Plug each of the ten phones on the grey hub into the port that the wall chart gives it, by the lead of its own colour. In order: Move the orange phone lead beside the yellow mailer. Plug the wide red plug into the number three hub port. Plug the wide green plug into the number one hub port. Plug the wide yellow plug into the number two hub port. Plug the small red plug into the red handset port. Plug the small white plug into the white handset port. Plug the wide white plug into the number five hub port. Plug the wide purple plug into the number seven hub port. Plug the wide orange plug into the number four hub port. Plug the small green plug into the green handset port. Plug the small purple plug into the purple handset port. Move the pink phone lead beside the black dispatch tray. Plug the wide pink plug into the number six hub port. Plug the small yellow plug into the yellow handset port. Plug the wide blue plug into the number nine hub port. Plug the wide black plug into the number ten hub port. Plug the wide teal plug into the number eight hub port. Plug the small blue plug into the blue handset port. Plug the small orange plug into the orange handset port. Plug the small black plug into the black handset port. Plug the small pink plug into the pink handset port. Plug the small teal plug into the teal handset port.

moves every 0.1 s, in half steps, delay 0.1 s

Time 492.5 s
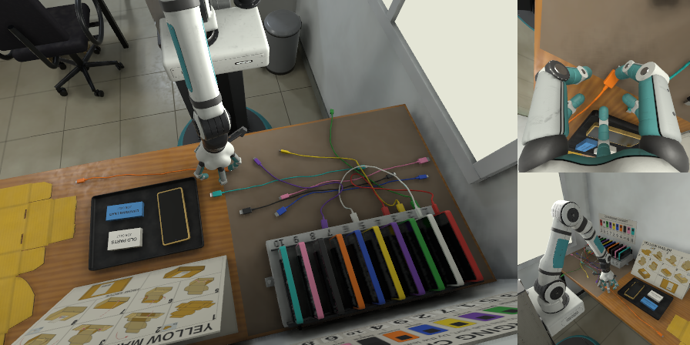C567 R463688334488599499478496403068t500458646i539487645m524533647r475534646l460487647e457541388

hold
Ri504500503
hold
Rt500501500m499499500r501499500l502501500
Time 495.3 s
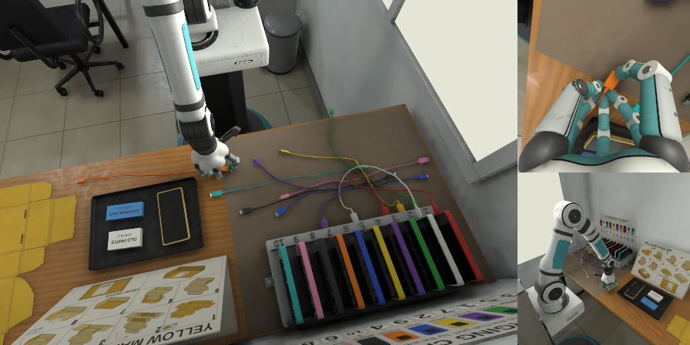C567 R463690334502600500477500403009t500487648i540487644m507509648r493510648l491497649e453541387

R500514502m494493500r505493501l503501499
Rm495496498r506491498
Rt500503498i498502500m494495496r505494495l507505496
Rt500507497i493503499m491491493r508490492l512507494
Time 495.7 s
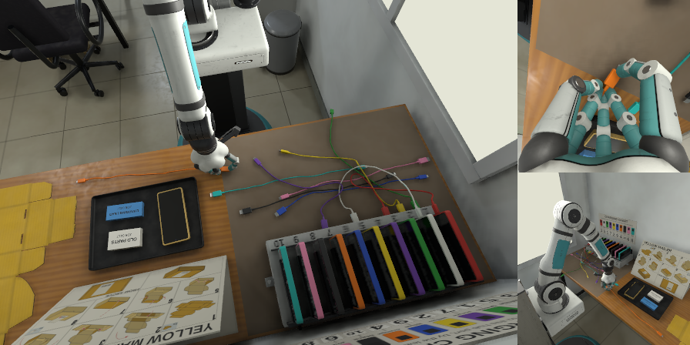C567 R462690334501600499477500403005t500484647i542485646m506505651r495506651l494495650e453541387

Rt500510495i488505498m488488491r511486489l517509491
R501512506i487505497m489488490r511486489l517509490
Rm489489490
R499510506i489505498m489489491
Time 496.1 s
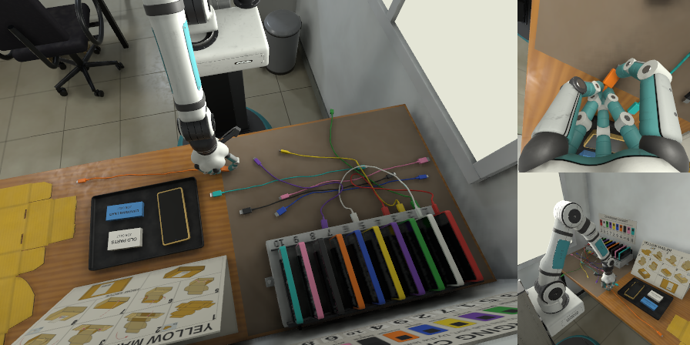C567 R463690334501600499478500403001t500487646i541486645m505502649r495506650l496495650e453541387

R499506506t500507496
R497496505501500496500
R497486503501500487500
R497476503502500485500
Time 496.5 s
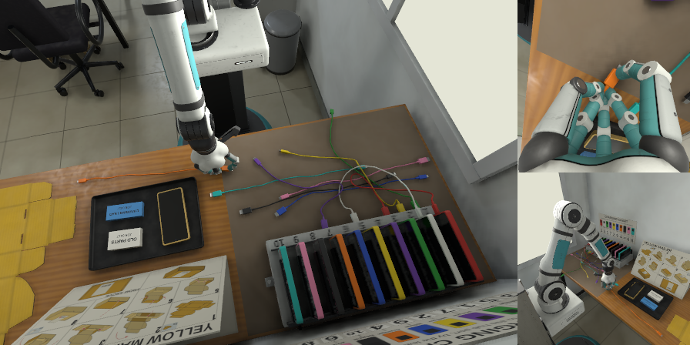C567 R463689334505600500477501403002t500488645i540487646m506502650r496507650l498496649e452540389

R497472503502500483500t500504498i494502498m490493493r507488493l509506494
R494472501502500481500
R494474501500500484500m490492494
R498482500500500490500t500506497i492503498m489491493r508486492l511506494
